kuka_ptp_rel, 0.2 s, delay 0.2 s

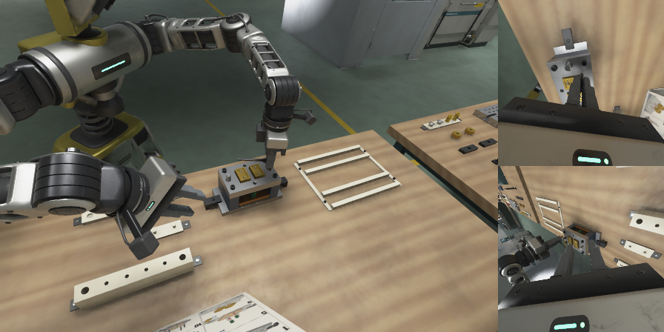R joints 93 65 -81 99 -63 63 -125, 500 -212 238, 30 64 -71, -29 -64 -71, 28. L joints 104 9 -107 58 109 -84 -107, 553 53 150, 0 0 -100, 45 -89 0, 5. Torso joints 413. Base. Camera 696 -438 627, -27 66 -70, 89 45 8

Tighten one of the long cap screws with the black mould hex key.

L: PTP_REL {A1 2.57, A2 0.77, A3 -1.73, A4 5.74, A5 1.82, A6 2.06, A7 20.65}
L: GRIP(0.0)
